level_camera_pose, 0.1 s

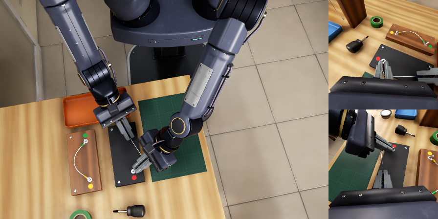R -113 903 271, 34 77 -54, -85 1 -53, 4. L -81 916 175, -60 71 -37, -52 0 85, 4. Camera 950, 0 93 36, 100 0 0
R472726318534577446415501447004 L480729294440571463448500585004

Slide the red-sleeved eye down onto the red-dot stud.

R472726318535576446415501447000 L480729294440571463448500585000
